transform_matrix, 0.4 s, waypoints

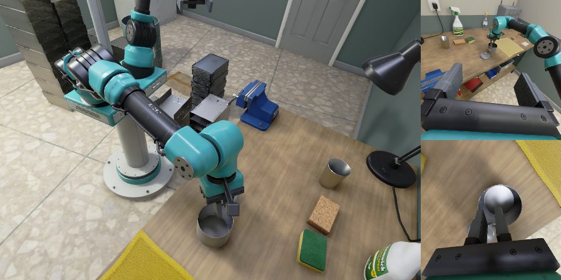R 811 -504 130, 25 -21 -94, -68 -73 -2, 17. L 445 20 400, 61 -76 -22, -78 -63 3, 94. Camera 861 -779 665, -24 64 -73, 90 43 8
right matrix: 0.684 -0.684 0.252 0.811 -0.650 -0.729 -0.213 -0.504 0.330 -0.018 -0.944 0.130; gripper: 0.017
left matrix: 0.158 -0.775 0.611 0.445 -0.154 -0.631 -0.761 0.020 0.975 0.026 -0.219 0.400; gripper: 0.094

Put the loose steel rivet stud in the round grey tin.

right matrix: 0.664 -0.722 0.194 0.809 -0.693 -0.692 -0.200 -0.525 0.279 -0.001 -0.960 0.122; gripper: 0.000
left matrix: 0.158 -0.776 0.611 0.446 -0.154 -0.631 -0.761 0.020 0.975 0.026 -0.219 0.400
